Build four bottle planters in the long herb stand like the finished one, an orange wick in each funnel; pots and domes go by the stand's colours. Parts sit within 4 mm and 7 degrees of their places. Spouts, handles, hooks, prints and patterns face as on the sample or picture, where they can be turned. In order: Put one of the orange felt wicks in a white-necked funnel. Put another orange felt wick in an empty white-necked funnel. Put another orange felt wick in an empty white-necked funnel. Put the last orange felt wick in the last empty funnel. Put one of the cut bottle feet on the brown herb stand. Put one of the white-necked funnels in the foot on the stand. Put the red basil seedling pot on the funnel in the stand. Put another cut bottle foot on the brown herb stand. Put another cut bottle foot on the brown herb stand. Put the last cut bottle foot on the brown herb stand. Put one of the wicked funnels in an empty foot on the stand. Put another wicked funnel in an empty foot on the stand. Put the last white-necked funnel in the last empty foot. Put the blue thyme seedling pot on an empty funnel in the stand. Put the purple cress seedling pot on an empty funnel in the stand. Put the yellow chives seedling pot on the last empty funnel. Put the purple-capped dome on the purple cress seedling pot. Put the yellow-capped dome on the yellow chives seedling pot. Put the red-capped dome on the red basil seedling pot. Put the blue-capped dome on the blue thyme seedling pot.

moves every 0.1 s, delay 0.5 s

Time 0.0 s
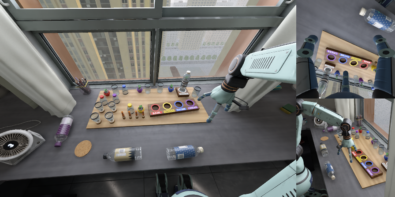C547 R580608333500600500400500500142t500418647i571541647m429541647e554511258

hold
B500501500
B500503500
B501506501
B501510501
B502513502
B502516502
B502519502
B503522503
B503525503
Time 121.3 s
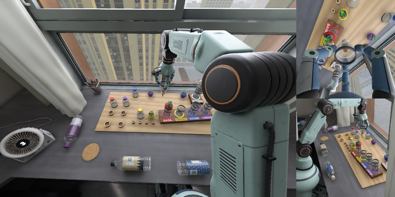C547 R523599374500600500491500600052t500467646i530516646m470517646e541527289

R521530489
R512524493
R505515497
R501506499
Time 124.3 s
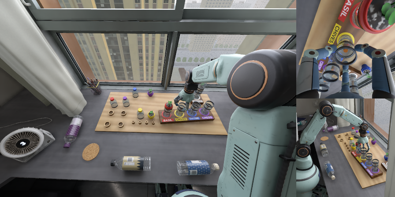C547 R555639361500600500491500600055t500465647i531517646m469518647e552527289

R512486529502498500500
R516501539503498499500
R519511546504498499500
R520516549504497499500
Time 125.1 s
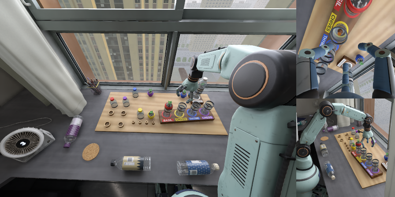C547 R560625373501600503488497599071t500456646i538522646m462522647e553528291

R516522538504498499500
R511519527
R507514516502499499500
R503508508
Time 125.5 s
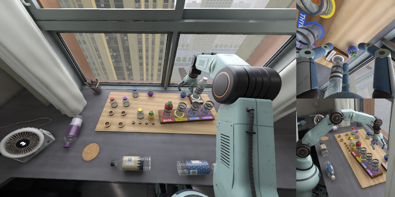C547 R568632394501600508484492598071t500456646i538522646m462522647e557545306

hold
R500501500501500500500
hold
hold
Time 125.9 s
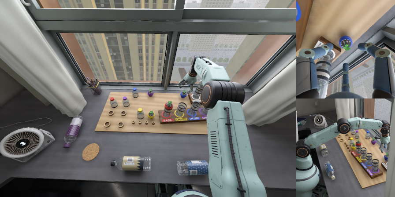C547 R574640410502599512481488597071t500456646i538522646m462522647e561566317

R500502501498500501500
R500506502496500501500
R500518501496500501500
R500528501496500500500
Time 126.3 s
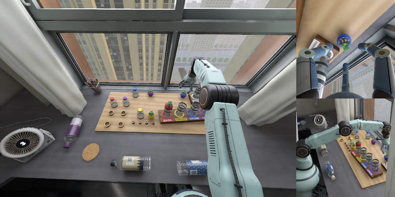C547 R575642412502599513480487597071t500456646i538522646m462522647e562569318

R500532501
R500533500
R500524500
R500516500
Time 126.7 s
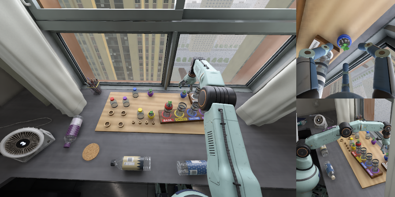C547 R575643412501599511480490597071t500456646i538522646m462522647e562575320

R500508500
hold
hold
hold
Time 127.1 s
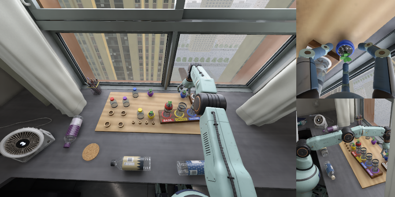C547 R575657412501600507480493598071t500456646i538522646m462522647e562586322

Rt500506500i495497500m505497500
Rt500512500i490494500m510494500
Rt500512500i490494500m510494500
Rt500503499i496498499m504497499
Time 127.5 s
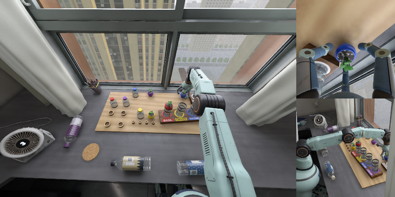C547 R575661412501600507480493598071t500456646i538522646m462522647e563587322

Rt500505499i493496498m507496498
hold
R500499500t500506499
R499493500
R499484499
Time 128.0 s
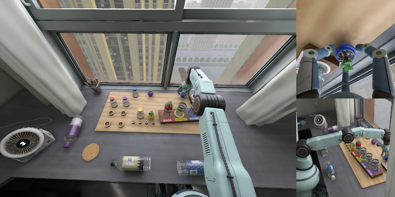C547 R575661412501600507480493598054t500466647i531518647m470518647e563587322

R498471495
R496461490
R492457481
R490457472
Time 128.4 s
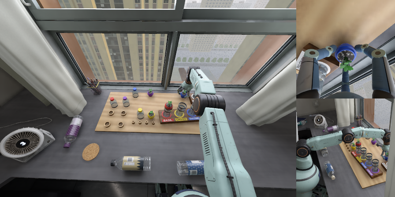C547 R575661412501600507480493598051t500467646i530517646m471517646e563587322

R490460464
R492464458
R496469455
R501473453
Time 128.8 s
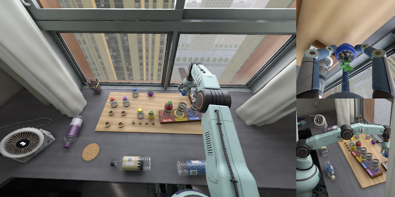C547 R574650410501600508480493598051t500467646i530517646m471517646e562576320

R507476452
R513479452
R518486456
R519494462
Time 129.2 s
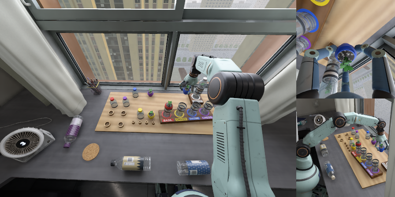C547 R570632396502600508480492598051t500467646i530517646m471517646e559547307

R515503474
R510509486
R505507495
R502503499
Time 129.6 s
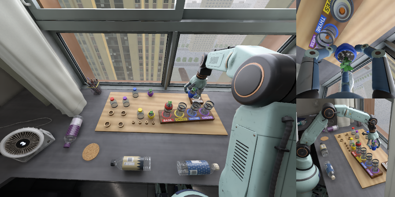C547 R572623378502600509480492598051t500467646i530517646m471517646e558528290

R500500500
hold
R500501500i494495499
R500507500
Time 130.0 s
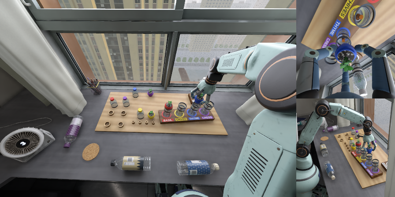C547 R579621364501600508480492598051t500467646i530517646m471517646e559522282

R500513500
R500518500
R500521500
R500519499
R500514500
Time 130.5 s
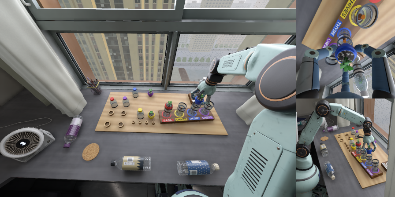C547 R580623363501600507480493598051t500467646i530517646m471517646e559523282

R500508500
hold
hold
R500501500t500504499i495497499m504498499
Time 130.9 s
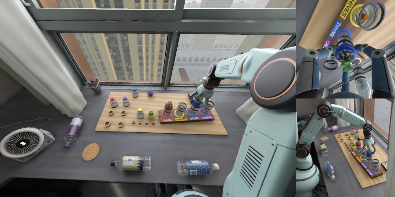C547 R580630363501600507480493598051t500467646i530516647m471517646e560525285

R500502500t500501500i498499500m502499500
Rt500499500i501501500m499501500
R500500500t500497500i503502500m497502500
R500494500t500495500i505502500m496503500
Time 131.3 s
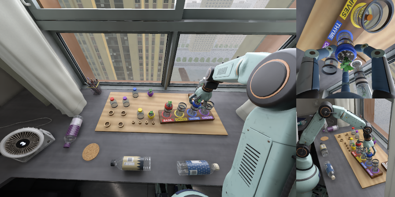C547 R580634363501600507480493598051t500467646i530516647m471517646e560526287

R500485500t500490500i508505500m492505500
R500473500t500492500i506504500m494504500
R499463502t500495500
R495457507i501501500m498501500
R490458513501501501500
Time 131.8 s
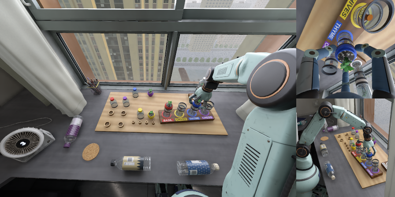C547 R580634363501600507480493598055t500465647i531517647m469518646e560526287

R483472523
R477489531501502501500
R474505537501502501500
R472515539502502501500
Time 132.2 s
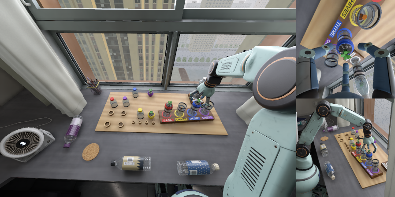C547 R580623363501600508480493598071t500456647i538521647m463522646e559523283

R471519540503502500500
R470520540503502500500
R471521539502502501500
R472522539502502501500
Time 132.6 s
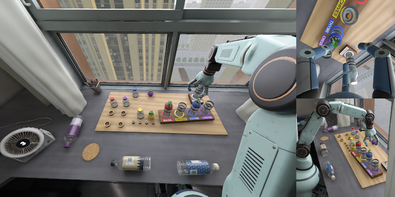C547 R573611373501600509482491598072t500456647i538522647m462522646e557524285

R473523539503502501500
R472523538503502501500
R474524534503502501500
R479523530502502501500
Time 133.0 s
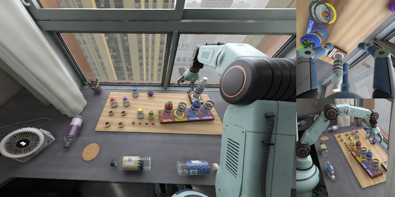C547 R562617387501599511485489598072t500456647i538522647m462522646e554535298

R486519521
R491515513501501500500
R496507506
R499502501501500500500
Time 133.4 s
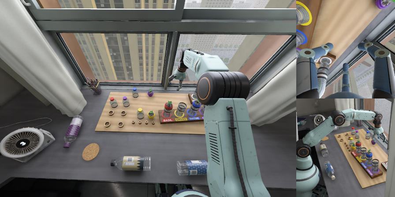C547 R549626404500599513488487598072t500456647i538522647m462522646e549553311

hold
hold
hold
B500503500
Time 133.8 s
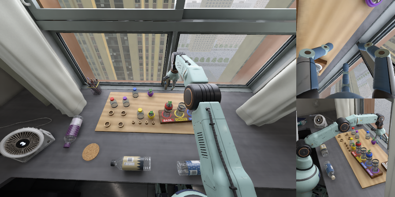C547 R541636415499599515491485598072t500456647i538522647m462522646e546570319

B500509500
B500516500
B500522500
B500526500
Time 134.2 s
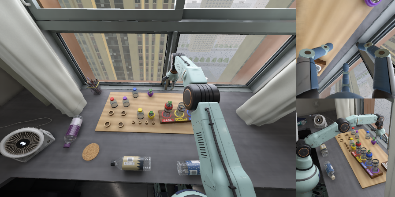C547 R540636415499599515491485598072t500456647i538522647m462522646e546570319

B500530500
B500533500
B500535500
B500535500
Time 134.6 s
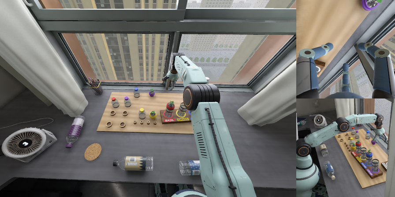C547 R540636415499599516491484598072t500456647i538522647m462522646e547570319

B500535500
B500533500
B500530500
B500525500
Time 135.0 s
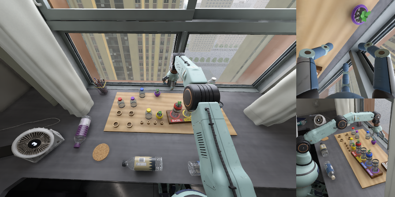C547 R540636415499599515491485598072t500456647i538522647m462522646e546570319

B500520500
B500515500
B500508500
hold
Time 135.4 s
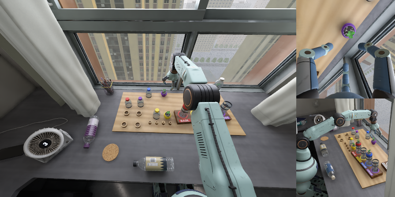C547 R540636415499599515491485598072t500456647i538522647m462522646e548570319

hold
hold
hold
hold
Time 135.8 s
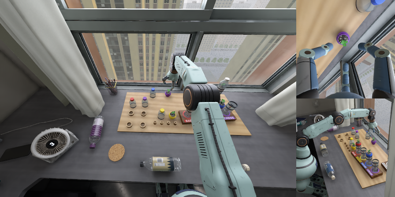C547 R541636415499599515491485598072t500456647i538522647m462522646e546570319

hold
R499505502498500500500
R499512502496500500500
R499525501496500500500
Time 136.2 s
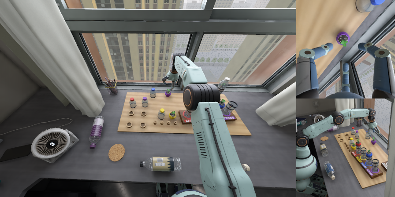C547 R540636415499599515491485598072t500456647i538522647m462522646e546570319

R500535500
R500541500499500500500
R500540500
R500531501
